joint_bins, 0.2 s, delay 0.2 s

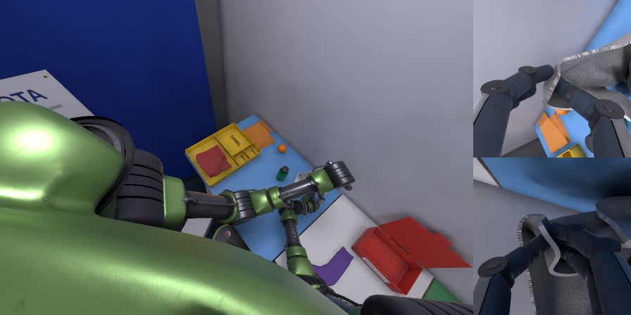R joints -20 -8 74 -89 -79 -8, 520 -271 72, 84 -36 -40, 24 92 -33, 0, tips 0 -8 145, 12 5 147, -12 5 148. L joints -51 26 86 -5 -97 42, 551 -228 267, 79 -18 -59, -60 -1 -80, 4, tips 0 6 145, 12 -7 147, -12 -24 147. Torso joints 725. Base. Camera 93 26 933, 45 21 -87, 42 -91 0

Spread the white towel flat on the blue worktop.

128 128 127 128 128 128 1 128 128 128 128 128 128 128 128 128 128 128 128 128 128 128 0 128 128 128 128 128 128 128 128 128 128 128 128 128
